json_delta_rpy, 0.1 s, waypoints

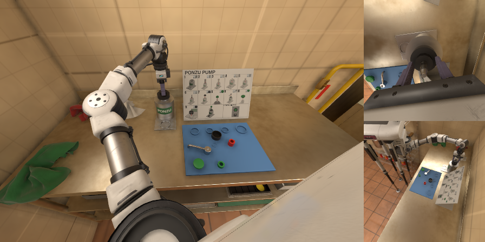R 841 -186 1069, 0 0 -100, 97 -26 0, 55. Base. Head -24 44. Camera 245 -34 1419, 65 -29 -70, -41 -91 0

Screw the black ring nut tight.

{"arm": {"position": {"x": 0.2, "y": -0.3, "z": -0.5}, "rotation": {"roll": 0.1, "pitch": 0.1, "yaw": 15.8}}, "base": {"forward": -0.1, "left": 0.1, "turn_left": 0.0}, "head": {"pan": -0.1, "tilt": 0.0}}
